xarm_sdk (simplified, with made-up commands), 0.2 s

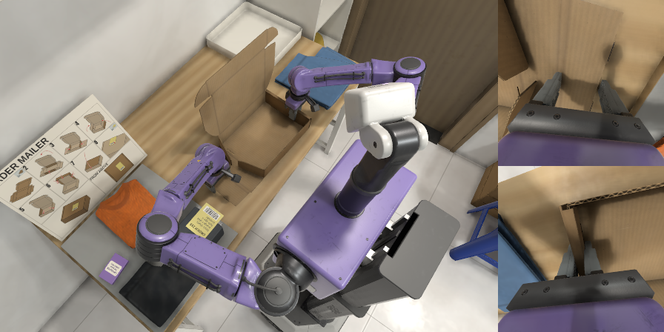R 422 -372 795, 1 0 -100, 1 100 0, 17. L 463 37 775, 0 -8 -100, 0 100 -8, 71. Base. Camera 50 340 1867, 30 -34 -89, -77 -64 -1
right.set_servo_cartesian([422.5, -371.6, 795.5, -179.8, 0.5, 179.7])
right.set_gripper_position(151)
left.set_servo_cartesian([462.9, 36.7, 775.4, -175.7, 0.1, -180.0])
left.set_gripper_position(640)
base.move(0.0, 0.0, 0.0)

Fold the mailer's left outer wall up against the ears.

right.set_servo_cartesian([421.9, -372.3, 785.4, -179.9, -0.1, 179.6])
right.set_gripper_position(0)
left.set_servo_cartesian([463.9, 23.4, 772.3, -175.6, 0.0, -180.0])
left.set_gripper_position(634)
